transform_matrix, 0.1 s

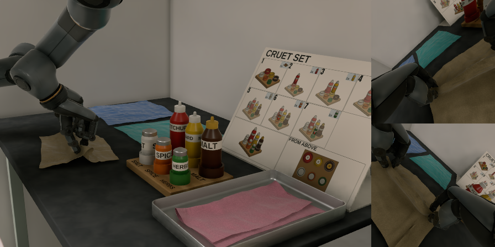R 400 -44 38, -2 -1 -100, 100 6 -2, 0, tips 16 40 122, 24 52 123, 6 45 63, -14 43 56. L 434 142 38, -1 1 -100, -100 7 1, 0, tips 16 -41 122, 24 -54 124, 6 -45 63, -14 -43 56. Base. Camera 93 -1015 390, 51 81 -28, 85 -53 1
right matrix: -0.062 0.998 -0.016 0.400 0.998 0.061 -0.009 -0.044 -0.008 -0.016 -1.000 0.038; gripper: 0.000; thumb: 0.016 0.040 0.122; index: 0.024 0.052 0.123; middle: 0.006 0.045 0.063; ring: -0.014 0.043 0.056
left matrix: -0.071 -0.997 -0.012 0.434 -0.997 0.070 0.010 0.142 -0.009 0.013 -1.000 0.038; gripper: 0.000; thumb: 0.016 -0.041 0.122; index: 0.024 -0.054 0.124; middle: 0.006 -0.045 0.063; ring: -0.014 -0.043 0.056
base: 0.000 0.000 0.000

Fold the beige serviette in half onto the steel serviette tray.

right matrix: -0.044 0.999 -0.004 0.400 0.999 0.044 -0.006 -0.044 -0.006 -0.004 -1.000 0.053; thumb: 0.019 0.053 0.117; index: 0.023 0.040 0.118; ring: -0.013 0.043 0.056
left matrix: -0.088 -0.996 -0.004 0.435 -0.996 0.088 0.006 0.142 -0.005 0.005 -1.000 0.052; thumb: 0.019 -0.054 0.117; index: 0.023 -0.040 0.118; ring: -0.013 -0.043 0.056
